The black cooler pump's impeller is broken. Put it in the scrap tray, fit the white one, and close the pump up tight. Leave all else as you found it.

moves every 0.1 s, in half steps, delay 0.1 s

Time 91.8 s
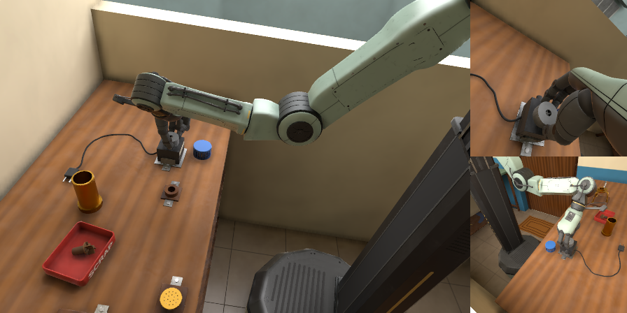C543 R471658439500600501538499592035t507528647i533582650m507583649r487551567e549604401

R498498500498522500500t528537488
R494498500498518500500i495478493m500484494
R492498500498518500500t528537487
R492498500500516500500
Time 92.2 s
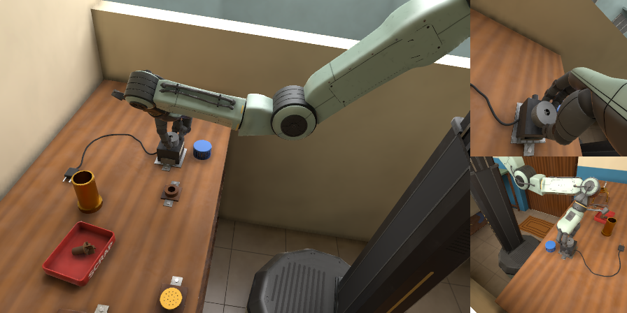C543 R471658439500600500551500586034t509529647i532583650m508581649r487551567e545601402

R492498500500516500500
hold
hold
R498502500500500500500
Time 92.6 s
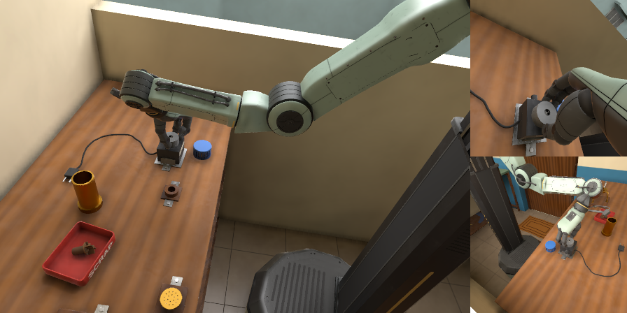C543 R471658439501600501556499583034t509529647i532583650m508582649r487551567e543599402

hold
hold
Rt527538487i495476493m498483494
R498502500500500500500
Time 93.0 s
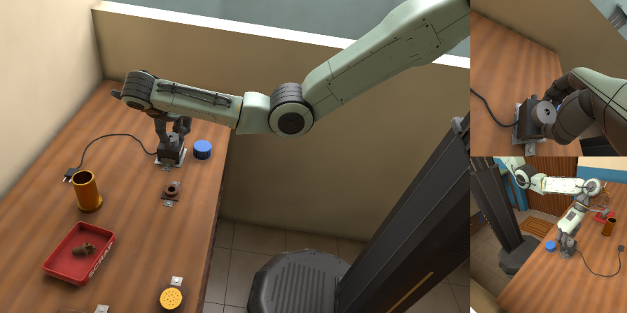C543 R471658439501600501554499584035t510529647i532583650m508582649r487551567e544600402

hold
Ri494475492m500487495
R496502502
hold
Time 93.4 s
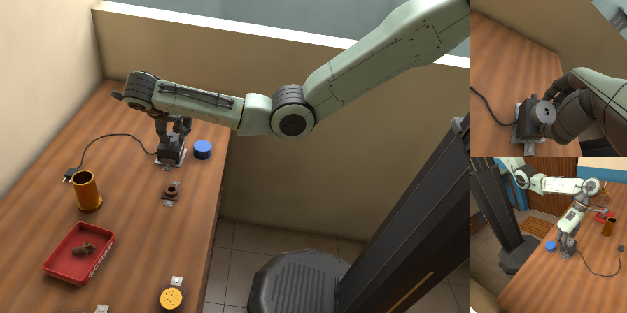C543 R472658439501600501552499585034t512529648i532584650m506579649r487551567e544601402

R492500504t513520496i498486497m500495498
R486498507498508502500t497500500i502500500m500502501
R484498507t498500500m500503501
R486498505498502502500t500499500i502500500m500503501
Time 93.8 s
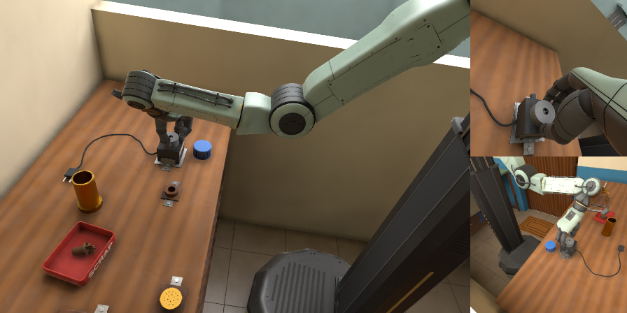C543 R472658439501600500555500583036t511527648i531586651m506579649r487551567e544600402

R490498502500496502500i501500500m500501500
R492498502500494502500t502499500i501500500m500501500
R494498502500494500500t502496499i500504499m501504499r500500501
R494500502500494500500t506493500i500507499m502509499r500498506
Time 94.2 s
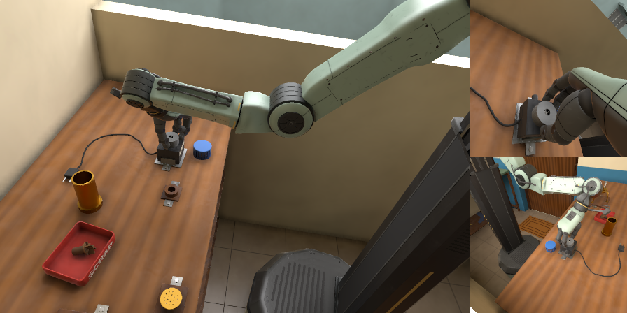C543 R471658439500600500554500584041t511525648i532587651m505583650r487551567e543600402

R496486502500492500500t508490500i499509499m502513499
R502458500500488502500t506491501i499509500m502514500r500499506
R514452501502488506500t503492501i499508500m501510501r500499506
R536472505507492514500i499504500r500499506
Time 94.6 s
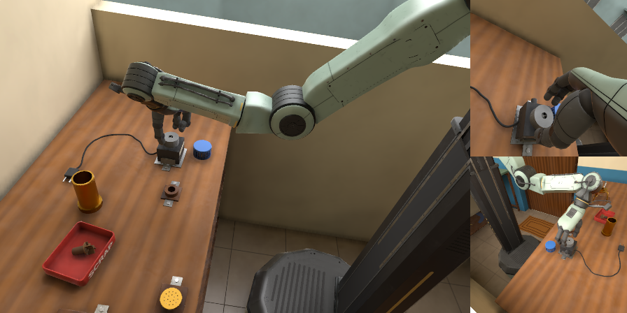C543 R470652439499600500548500588064t519515648i531598650m508598649r487549574e545601402

R552492510509494518500
R556496510509496520500
R554500510511496522500r500500501
R556516510513492524500
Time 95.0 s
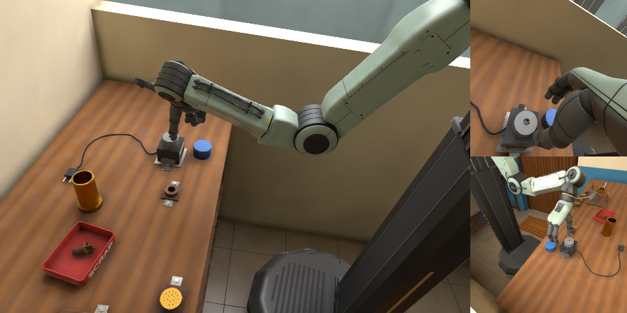C543 R481649441485599506544501590071t519511649i530600650m508601650r487548579e561611401

R558530510515488525500
R560534512517488527500
R552538508517488525500
R534548505513490520500
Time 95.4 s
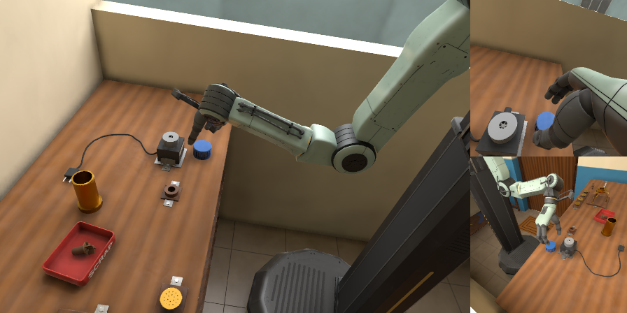C543 R493655444465593515536499593071t519511649i530600650m508601650r487548580e586621398

R516546501509494514500
R506526500
hold
hold
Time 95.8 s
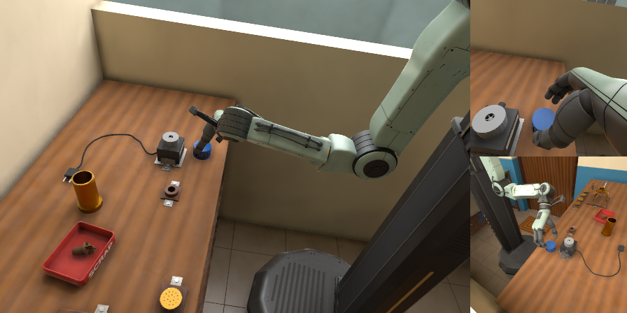C543 R495662445457588518532497595071t519511649i530600650m508601650r487548580e599623397

R500518502502500500500
R498538504
R498542502
R500532500
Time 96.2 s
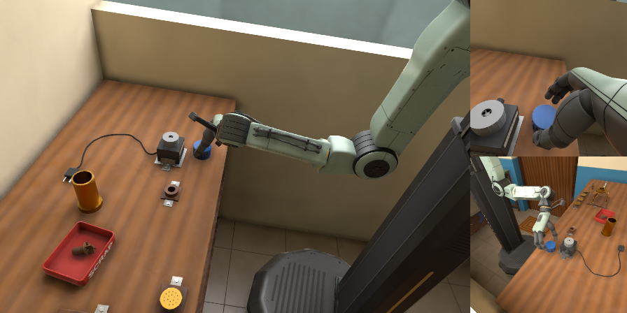C543 R495667445457588519532496595071t519511649i530600650m508601650r487548580e599623397

R502518500
R500506500
hold
R500500500
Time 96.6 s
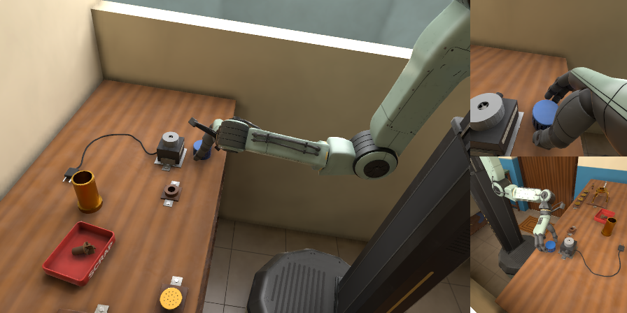C543 R495670445457588519532496594071t519511649i530600650m508601650r487548580e599623397

Rt500502500i500498500m500498500
Rt500505500i500495500m500495500
Rt500505500i500495500m500495500
Rt500505500i500495500m500495500
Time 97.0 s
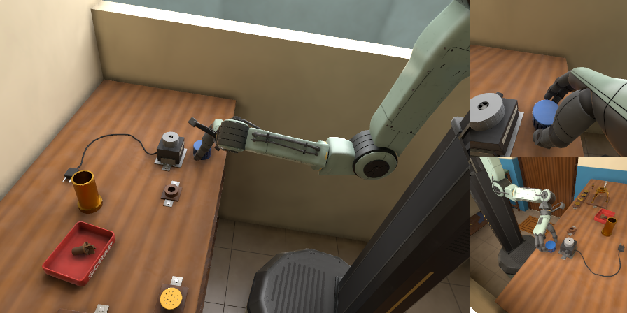C543 R495670445457588519532496594064t519514649i530597650m508598650r487548580e599623397

Rt500504500i500495500m500495500
Rt500504500i500495500m500495500
Rt500504500i500495500m500495500
Rt500499500i500501500m500495500
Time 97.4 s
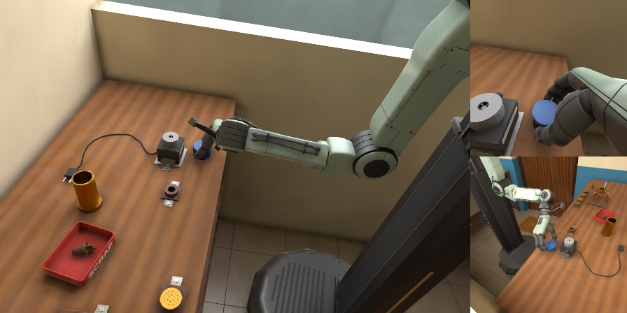C543 R495670445457588519532496594055t520518649i530592650m508592650r487548580e599623397

Rt500506499i500498499m500497499
Rt501521497i499491499m500492498r500500497
Rt503535492i499484497m499486495r500500496
Rt503538490i498482496m499483494
R500496500t503538490i498480496m500480494r500500497
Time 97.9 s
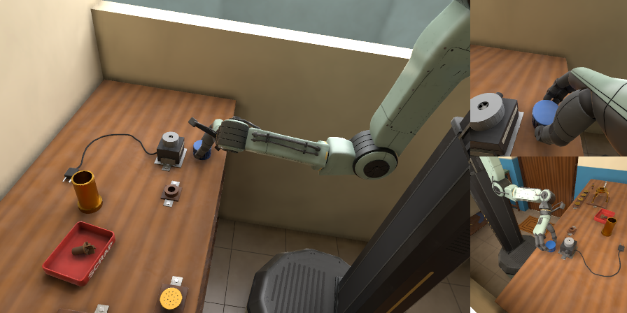C543 R495670445457588519532496595051t520521648i531591650m508590650r487548577e599623397

R500474500i498480496r500500497
R500448500r500500497
R496420498m499482494r500501497
R486404497500496498500t503539489r500501497
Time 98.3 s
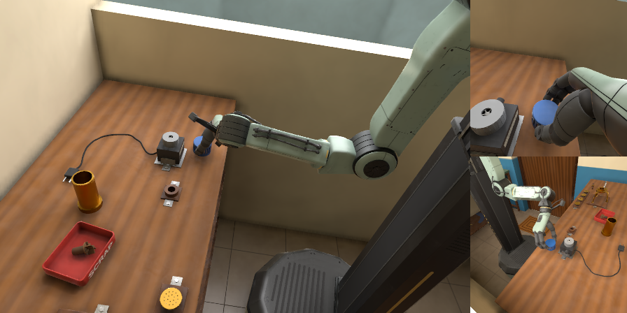C543 R495664445457588519532496595050t520520649i531589650m508589649r487548573e599623397

R458410492500492496500
R429428485498490496500m500482495r500501497
R411462479498490496500
R409494479500492496500
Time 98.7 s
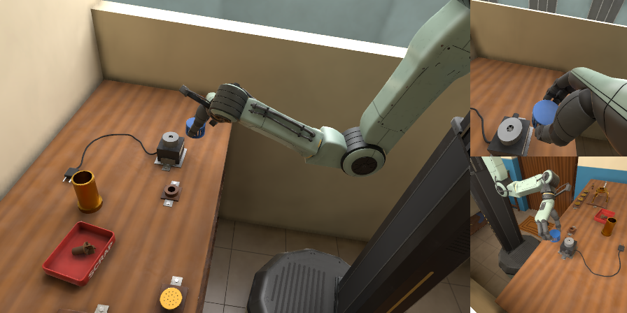C543 R487646443458589516528496596050t520521649i531589650m507589649r487550570e589621397

R431514485500494498500r500502498
R460522489
R484516495498498500500
R496504498
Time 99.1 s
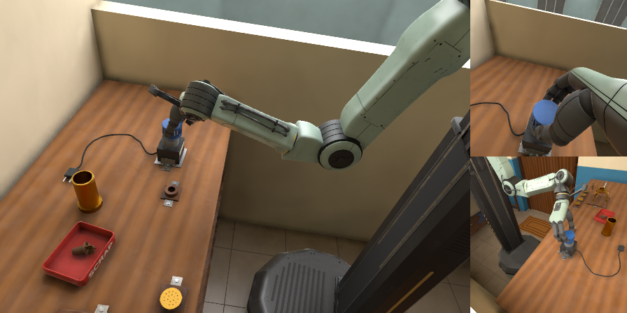C543 R472647439459590514524496597050t519521649i531590650m508590650r487552567e576618397

hold
hold
hold
R500504500502500504500
